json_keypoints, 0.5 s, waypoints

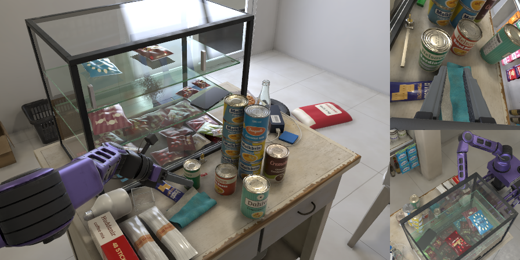R 662 -18 870, 77 -18 -61, 2 -95 31, 28. Camera 260 -613 1550, 49 66 -57, 80 -59 0
{"arm": {"points": [569.0, 4.5, 942.3, 661.4, 5.0, 862.1, 662.2, -40.3, 877.0]}}

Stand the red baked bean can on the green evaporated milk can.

{"arm": {"points": [602.5, -66.7, 992.5, 692.1, -27.8, 916.9, 705.2, -84.2, 926.2]}}
